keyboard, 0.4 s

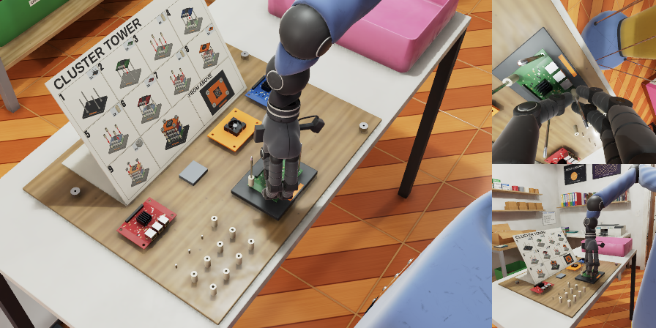R 55 1023 754, -7 98 -21, 24 -19 -95, 0, tips 0 -13 176, 15 13 178, -15 6 176. Camera 1088, 0 78 62, 100 0 0

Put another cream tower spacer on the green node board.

> f3
